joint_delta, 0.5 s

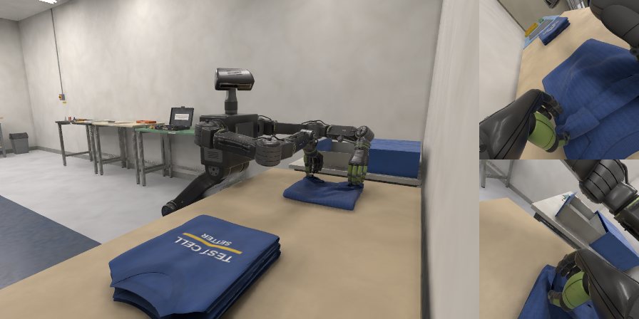R joints 82 9 -84 96 87 -54 -5, 377 161 864, -1 8 -100, 0 100 8, 36, tips 15 21 125, 21 73 125, 4 72 125, -12 72 122, -27 75 109. L joints 86 31 -84 58 -62 76 113, 580 150 858, -1 0 -100, -1 100 0, 36, tips 15 -21 124, 21 -73 125, 4 -72 125, -13 -73 122, -28 -75 110. Torso joints 309. Base. Camera 797 -1117 1202, -53 82 -21, 84 54 0

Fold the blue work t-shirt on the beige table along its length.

R433547514532474587459501t500500500i499500500m500500500r500500500l500500500 L519473451510438499547499t500500500i500499500m500500500l500500500 B500500500
